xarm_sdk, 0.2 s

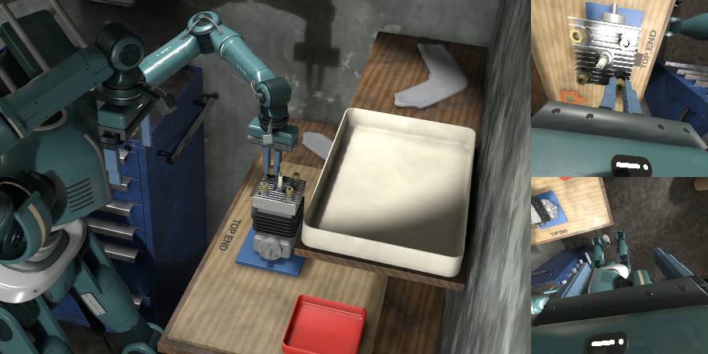R 311 -167 527, 0 0 -100, 0 -100 0, 110. L 442 285 225, 1 0 -100, -100 9 -1, 13. Base. Camera 799 -1071 1240, -21 77 -60, 96 29 3
right.set_servo_cartesian([310.8, -166.6, 526.9, -180.0, 0.0, 0.0])
right.set_gripper_position(850)
left.set_servo_cartesian([441.6, 285.5, 225.3, -179.5, -0.1, -95.3])
left.set_gripper_position(100)
base.move(0.0, 0.0, 0.0)

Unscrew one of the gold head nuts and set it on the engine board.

right.set_servo_cartesian([311.1, -166.5, 527.1, -180.0, 0.0, 0.0])
left.set_servo_cartesian([441.6, 285.4, 227.3, -179.5, -0.1, -69.3])
left.set_gripper_position(0)
base.move(0.0, -0.1, 0.0)
